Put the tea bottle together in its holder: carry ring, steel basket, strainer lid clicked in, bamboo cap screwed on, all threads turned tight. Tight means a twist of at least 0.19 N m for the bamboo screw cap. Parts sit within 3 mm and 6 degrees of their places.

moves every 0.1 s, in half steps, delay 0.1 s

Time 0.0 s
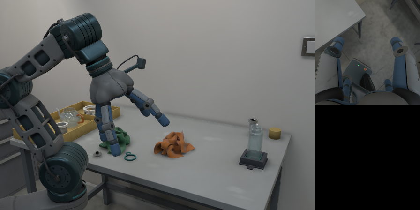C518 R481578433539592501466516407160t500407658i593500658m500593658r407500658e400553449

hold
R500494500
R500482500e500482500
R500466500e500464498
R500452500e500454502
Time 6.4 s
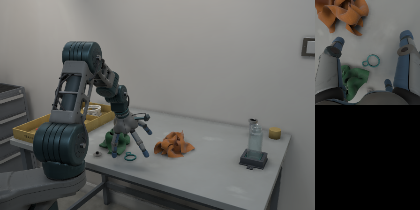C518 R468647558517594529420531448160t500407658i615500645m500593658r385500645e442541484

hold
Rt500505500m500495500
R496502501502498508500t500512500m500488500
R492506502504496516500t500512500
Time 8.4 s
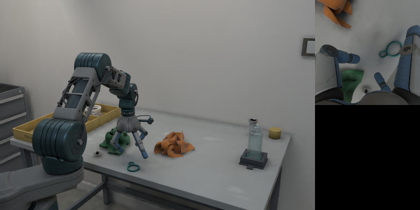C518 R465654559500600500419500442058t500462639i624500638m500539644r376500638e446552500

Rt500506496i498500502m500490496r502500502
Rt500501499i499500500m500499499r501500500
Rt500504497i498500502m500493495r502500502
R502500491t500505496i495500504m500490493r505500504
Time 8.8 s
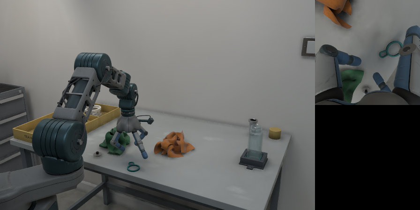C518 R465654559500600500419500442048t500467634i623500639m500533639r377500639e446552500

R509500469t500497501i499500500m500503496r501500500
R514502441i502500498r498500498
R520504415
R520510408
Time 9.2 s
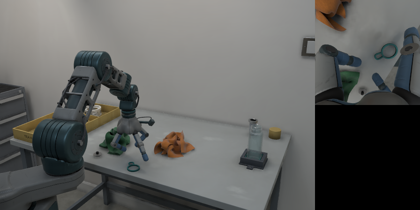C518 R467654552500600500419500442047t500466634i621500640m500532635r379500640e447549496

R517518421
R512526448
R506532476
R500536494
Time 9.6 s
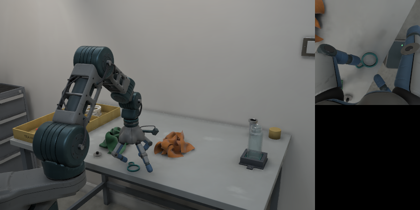C518 R471658536500600500419500442054t500464635i624500638m500536635r376500638e450545486

R500536500
R500536500
R500534500
R500526500
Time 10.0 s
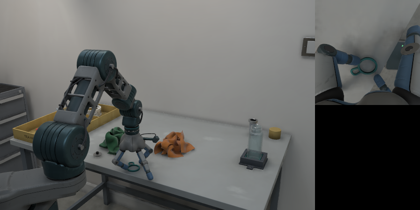C518 R471665535500600500419499442054t500464635i624500638m500536635r376500638e451549489

R500516500t500503495m500497493
Rt500505494m500495494
hold
Rt500499500m500499499
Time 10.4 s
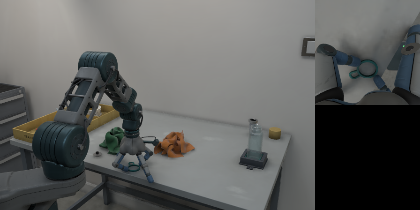C518 R471668535499600501418500442048t500466630i626500636m500534630r373500636e452550490

Rt500500501i497500503m500499500r504500504
Rt500501500i494500506m500498499r506500506
Rt500502499
hold
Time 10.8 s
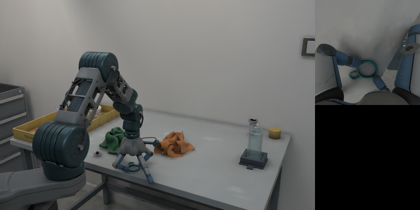C518 R471668535499600501418500442046t500467629i626500636m500532629r373500635e452550490

Rt500502498i493500506m500497497r507500507
Rt500503498i493500506m500496498
hold
Rm500497498r507500507
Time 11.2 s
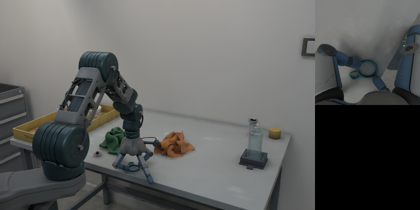C518 R471668535499600502418500442042t500469628i625500637m500531627r374500636e452550490

R499498502497500497500
R498474500497502497500t500503498m500496498
R500450498498508499500i493500506m500496498r507500507
R500434490501520498500t500504498i493500505m500495498r506500505
R502436483503532497500t500504497i493500505m500494497r505500504
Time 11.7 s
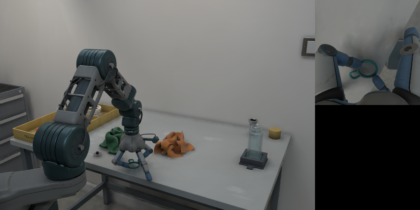C518 R471661535500600502416501446042t500469628i619500643m500530627r381500643e450544485

R501444481504536499500i493500505m500494496r504500503
R500452484502536501500t500505497i494500504m500493495r505500503e492476459
R499458482502536501500i494500504m500492495r505500504
R501462481502536500500t500505496i493500504m500491494r507500505
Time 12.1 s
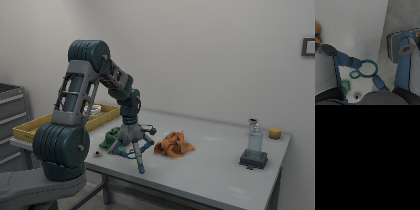C518 R471650532502600504406503467042t500470628i612500647m500530627r386500646e448539478

R500464484502536501500t500506496i493500504r507500505
R500466484502536501500i494500504r504500502
R501466481502538501500i495500503r502500501
R501466481500536502500i495500503r502500501
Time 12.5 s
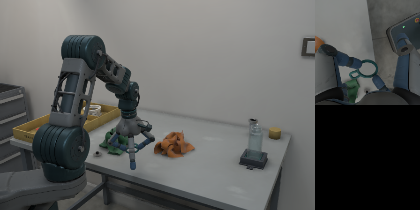C518 R471642528503600506400503494042t500470628i604500652m500530627r393500651e446535471

R500468484500536502500i494500503r505500503
R502470483500536502500
R501472481499536504500
R502472483501536504500
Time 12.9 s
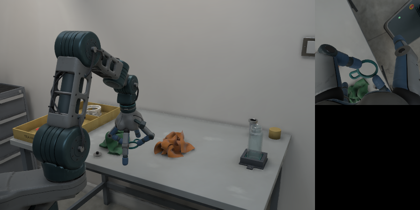C518 R471636524503600506402502521042t500470628i599500655m500530627r397500653e444531465

R500472484500536502500
R500472484500536502500
R500474484499536502500
R502474483499536502500
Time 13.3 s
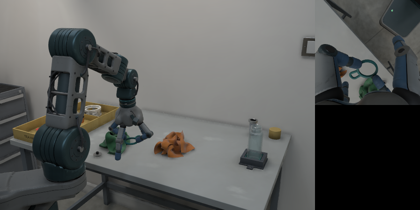C518 R471629520503600506411500547042t500470628i598500656m500530627r398500654e442529460

R500476484499536502500
R499476482499536502500
R502476483499536502500
R502478483499536504500
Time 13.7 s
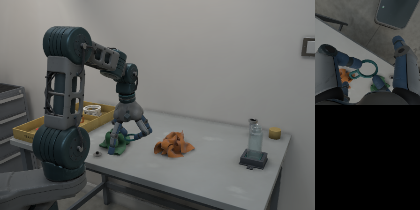C518 R471624517503600505427499569042t500470628i598500656m500530627r398500654e439528456

R500480484499536504500
R500482484497536503500
R500482484495536503500
R502488485495534503500
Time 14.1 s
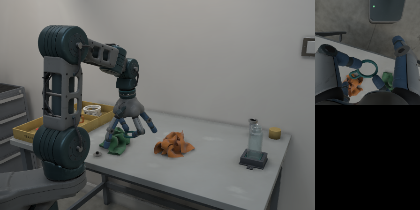C518 R472619513502600503451499587042t500470628i598500656m500530627r398500654e438527453

R503496487497526503500e505500495
R500502492499518502500
hold
hold
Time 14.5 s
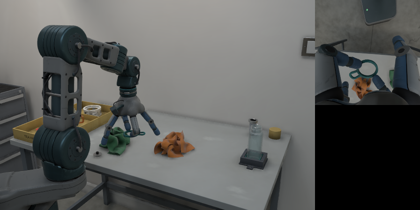C518 R472618510500600500467500594042t500470628i598500656m500530627r398500654e438527452

R500500500
hold
hold
B503500496
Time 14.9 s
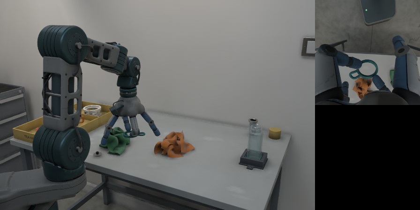C518 R472619510500600500467500595042t500470628i598500656m500530627r398500654e438527452

B508500487
B515500475
Rt500505497m500490493 B522499465
R502500500 B529499455
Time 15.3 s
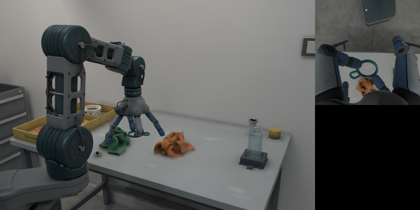C518 R479618510500600501474500596042t500470628i598500656m500530627r398500654e442527454

B535498447
R502502500498502500500 B540498440
B543497434
R502500501500500500500 B546497429
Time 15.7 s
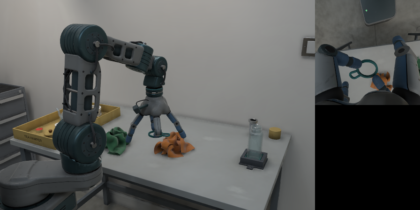C518 R497619509500600500490500599042t500469628i598500656m500530627r398500654e450527459

B549497425
R502500500 B551496424
B551496422
B550496424
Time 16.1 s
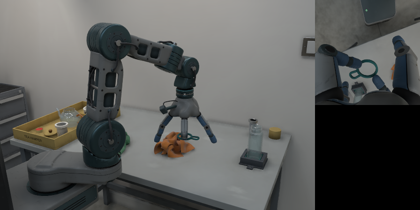C518 R527619501500600500516500599042t500469628i598500656m500530627r398500654e470527465

B549497428
B547497431
B543497435
B538497441
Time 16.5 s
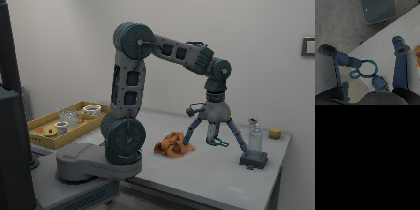C518 R549619488500600500537500593042t500469628i598500656m500530627r398500654e485527466

B533498451
B527499461
R499500502 B521499470
B514499478
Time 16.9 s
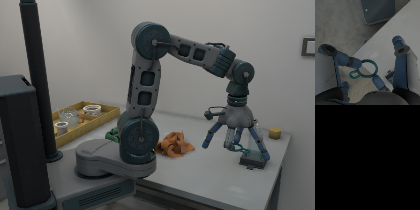C518 R560619479500600500549500587042t500469628i598500656m500530627r398500654e494527465

B507499489
R499498502 B506499501
B514499513
B528500527
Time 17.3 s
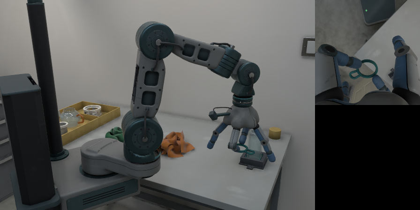C518 R563618479500600500550500587042t500469628i598500656m500530627r398500654e496527466

B542501542
B551502551
R501500504 B556503556
B558503558
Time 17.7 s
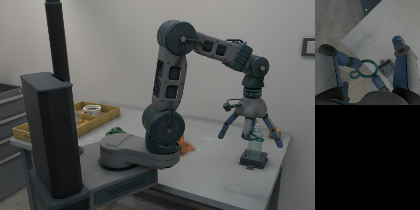C518 R581618509500600500537500593042t500469628i598500656m500530627r398500654e517527487

B557503554
B550503548
B540502539
R497498497 B528501525
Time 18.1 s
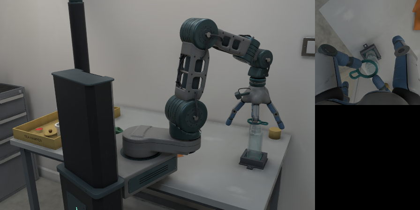C518 R593619542500600500523500597042t500469628i598500656m500530627r398500654e534527510

B513501511
R499500494
hold
hold
